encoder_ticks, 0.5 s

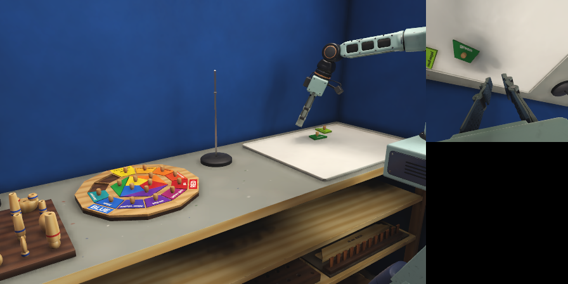R joints 61 76 78 86 -68 59 -19, 641 -124 95, 27 24 -93, -62 78 1, 29. Torso joints 359. Base. Camera -355 921 448, 81 -51 -30, -54 -84 -2
2736,2916,2934,3022,1280,2724,1834,29,359,0,0,2048

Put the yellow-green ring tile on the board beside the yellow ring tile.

2714,2988,2951,2710,1322,2836,1570,29,360,0,0,2048
